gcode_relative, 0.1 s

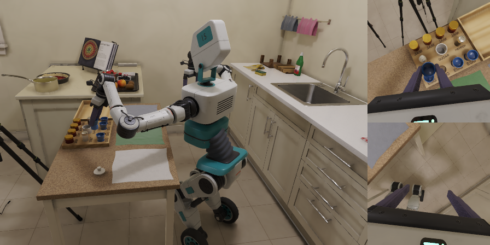R 362 -250 140, 0 0 -100, 0 -100 0, 128. L 434 510 131, 32 19 -93, 51 -86 0, 43. Base. Camera -699 1171 744, 56 -71 -44, -77 -63 4

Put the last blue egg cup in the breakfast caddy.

T2 G91 G1 X6.2 Y-13.7 Z-2.3 A-0.2 B-0.1 C-0.9 S40.4
